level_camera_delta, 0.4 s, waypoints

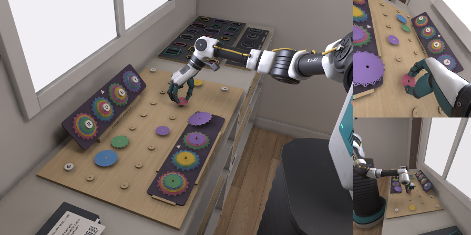R 36 707 1048, -1 100 -1, -92 -1 -39, 30, tips 15 23 124, 23 64 124, 7 72 126, -10 41 58, -21 40 53. Base. Camera 756, 1 61 79, 100 -2 0

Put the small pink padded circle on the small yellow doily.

R502461419501485500486t500503500i500502501m500495499r500501501l500500500 B500500500
